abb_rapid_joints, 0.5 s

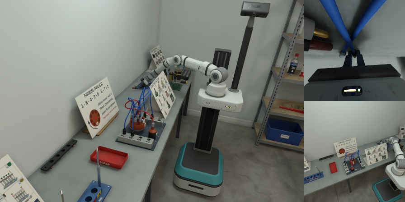R joints 118 80 53 73 41 68, -182 -764 815, 36 -66 -66, 88 47 0, 13. Torso joints 589. Base. Camera 1761 -61 1716, -86 -24 -45, -30 95 6
MoveAbsJ [117.6,80.5,52.8,72.8,40.7,68.1], vmax, fine, tool0;
g_MoveTo 13.0;
Set_torso [589.5];
Set_base [0.0,0.0,0.0];

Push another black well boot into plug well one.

MoveAbsJ [117.4,74.2,58.6,72.2,42.0,68.5], vmax, fine, tool0;
g_MoveTo 0.3;
